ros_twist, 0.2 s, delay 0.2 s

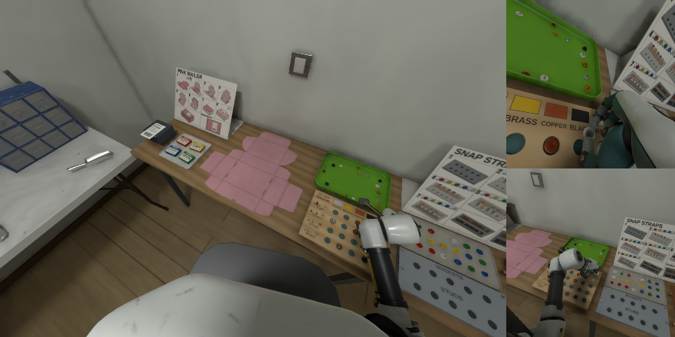R 373 -402 839, 0 0 -100, 76 -66 1, 6, tips 17 32 106, 18 61 108, 6 45 65, -10 42 58, -21 41 53. Base. Camera 67 11 1498, 58 13 -80, 20 -98 0

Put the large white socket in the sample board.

twist: {linear: {x: -0.096, y: -0.031, z: -0.036}, angular: {x: 0.00, y: 0.00, z: 0.00}}
gripper: {position: 0.000}
thumb: {thumb_x: 0.000, thumb_y: 0.000, thumb_z: 0.000}
index: {index_x: 0.000, index_y: 0.000, index_z: 0.000}
middle: {middle_x: 0.000, middle_y: 0.000, middle_z: 0.000}
ring: {ring_x: 0.000, ring_y: 0.000, ring_z: 0.000}
little: {little_x: 0.000, little_y: 0.000, little_z: 0.000}
cmd_vel: {linear: {x: 0.000, y: 0.000}, angular: {z: 0.00}}
